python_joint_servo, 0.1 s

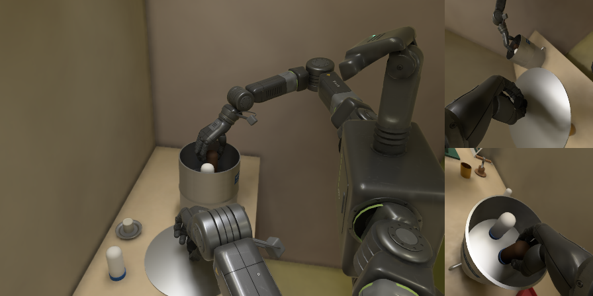R joints 120 71 -120 113 96 -43 -4, 473 -271 205, 1 1 -100, 74 68 1, 34, tips 12 24 124, 20 74 125, 2 72 126, -12 66 121, -28 68 109. L joints 104 79 -81 132 104 -56 -30, 392 203 308, 34 -1 -94, -20 98 -8, 18, tips 14 -32 124, 21 -64 125, 4 -66 126, -12 -60 122, -28 -63 110. Torso joints 209. Base. Camera 255 658 854, 17 -83 -54, -97 -22 4
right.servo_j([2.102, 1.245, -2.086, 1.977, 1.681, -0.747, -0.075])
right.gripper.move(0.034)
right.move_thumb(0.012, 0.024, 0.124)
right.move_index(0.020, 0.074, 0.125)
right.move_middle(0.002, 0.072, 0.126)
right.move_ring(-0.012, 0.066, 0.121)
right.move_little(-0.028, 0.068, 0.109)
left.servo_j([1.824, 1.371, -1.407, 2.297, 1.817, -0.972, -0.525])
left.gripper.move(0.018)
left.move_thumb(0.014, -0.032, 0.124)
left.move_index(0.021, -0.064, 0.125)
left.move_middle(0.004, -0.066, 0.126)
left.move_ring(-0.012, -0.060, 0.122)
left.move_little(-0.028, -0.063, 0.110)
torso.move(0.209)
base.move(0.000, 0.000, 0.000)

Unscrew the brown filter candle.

right.servo_j([2.069, 1.233, -2.053, 1.931, 1.820, -0.770, -0.297])
right.gripper.move(0.019)
right.move_thumb(0.014, 0.066, 0.105)
right.move_index(0.020, 0.045, 0.116)
right.move_middle(0.004, 0.056, 0.120)
left.servo_j([1.825, 1.372, -1.406, 2.297, 1.818, -0.973, -0.526])
left.gripper.move(0.003)
left.move_thumb(0.016, -0.043, 0.121)
left.move_index(0.021, -0.054, 0.123)
left.move_middle(0.004, -0.064, 0.125)
